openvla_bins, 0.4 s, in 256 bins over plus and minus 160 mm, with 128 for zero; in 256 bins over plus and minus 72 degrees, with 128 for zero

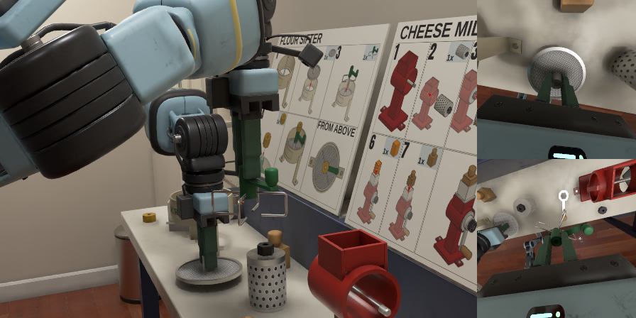R 11 9 746, 4 98 19, 32 17 -93, 20. L -51 167 1006, 5 98 19, 33 16 -93, 19. Base. Camera 388, -5 -98 -19

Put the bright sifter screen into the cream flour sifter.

128 128 129 128 128 128 0 125 61 120 128 128 128 2 128 128 128
